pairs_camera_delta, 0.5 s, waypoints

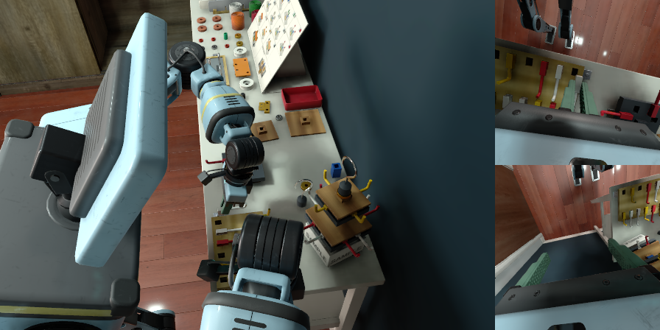R 36 234 666, 3 66 75, -13 -74 66, 110. L -59 111 1127, -25 67 70, -13 -74 66, 11. Base. Camera 1837, -3 -66 -75

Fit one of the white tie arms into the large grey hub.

R: position x=+0 y=+0 z=+0 | L: position x=+74 y=-111 z=+35 rotation rx=-0.1 ry=-0.2 rz=+0.2 grip=-11 | base forward=+0 left=+0 turn_left=+0.0
